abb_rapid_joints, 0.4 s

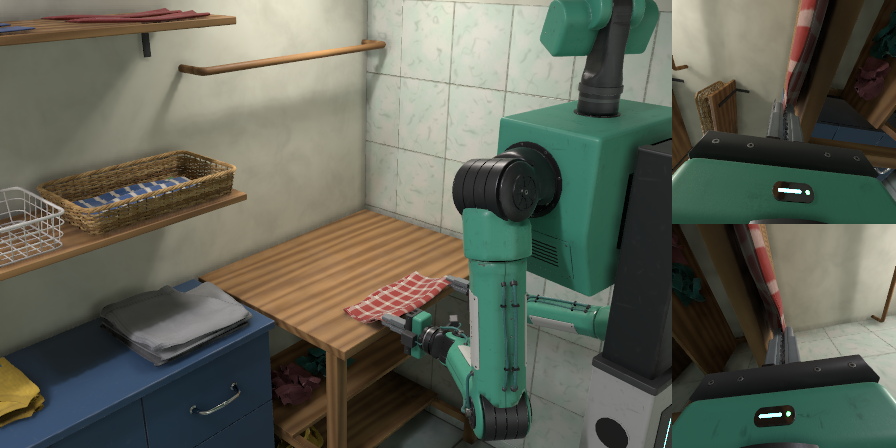R joints -18 -5 0 93 -36 17 -59, 527 -185 34, 99 15 1, -1 -1 100, 3. L joints -13 6 -36 90 -106 -47 19, 486 96 29, 99 15 0, 0 0 -100, 4. Torso joints 749. Base. Camera -572 1099 894, 73 -57 -38, -62 -78 0
T_ROB_R: MoveAbsJ [-17.9,-5.2,0.3,93.4,-36.4,17.5,-59.1], vmax, fine, tool0;
T_ROB_R: g_MoveTo 3.4;
T_ROB_L: MoveAbsJ [-13.1,5.7,-35.6,90.2,-106.2,-46.7,18.6], vmax, fine, tool0;
T_ROB_L: g_MoveTo 3.5;
Set_torso [749.4];
Set_base [0.0,0.0,0.0];

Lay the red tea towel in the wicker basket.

T_ROB_R: MoveAbsJ [-17.4,-0.3,-5.1,101.3,-36.8,5.8,-54.9], vmax, fine, tool0;
T_ROB_R: g_MoveTo 0.0;
T_ROB_L: MoveAbsJ [-14.7,3.5,-31.8,98.6,-98.3,-40.7,6.3], vmax, fine, tool0;
T_ROB_L: g_MoveTo 0.6;
Set_base [0.0,-0.1,0.0];
